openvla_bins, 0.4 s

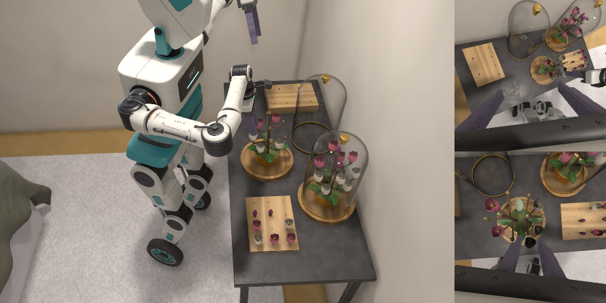R 104 -93 1531, 22 67 71, -17 74 -65, 39. L 116 -459 1582, 23 87 44, -16 48 -86, 128. Base. Camera 1336, -1 -66 -75

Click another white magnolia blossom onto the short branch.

139 145 104 128 128 128 83 128 128 128 128 128 128 255 128 128 128
